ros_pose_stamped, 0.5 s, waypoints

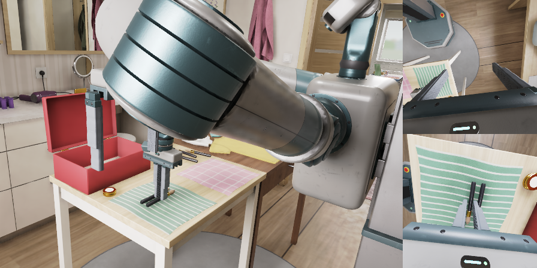R 525 162 23, 0 0 -100, 100 0 0, 17. L 338 468 303, 1 0 -100, 1 100 0, 128. Base. Camera -111 859 534, 55 -78 -30, -80 -59 7
right_pose: {position: {x: 0.5247, y: 0.1620, z: 0.0230}, orientation: {x: 0.706, y: 0.708, z: 0.003, w: 0.000}}
right_gripper: {position: 0.0168}
left_pose: {position: {x: 0.3378, y: 0.4675, z: 0.3031}, orientation: {x: 0.005, y: 1.000, z: 0.002, w: 0.003}}
left_gripper: {position: 0.1280}
base: {forward: 0.0000, left: 0.0000, turn_left: 0.000}

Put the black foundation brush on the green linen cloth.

right_pose: {position: {x: 0.5494, y: 0.1125, z: 0.0543}, orientation: {x: 0.613, y: 0.790, z: 0.001, w: 0.000}}
left_pose: {position: {x: 0.3377, y: 0.4675, z: 0.3032}, orientation: {x: 0.005, y: 1.000, z: 0.002, w: 0.003}}
base: {forward: -0.0001, left: 0.0000, turn_left: 0.000}
